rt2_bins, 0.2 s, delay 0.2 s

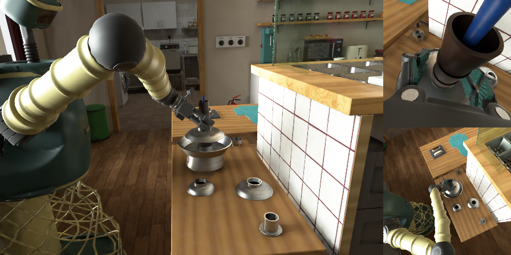R 695 -23 199, 75 15 -65, 20 -98 0, 80. Camera 551 -1090 541, 7 94 -32, 99 -9 -4

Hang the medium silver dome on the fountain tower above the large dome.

0 113 123 133 128 128 129 73
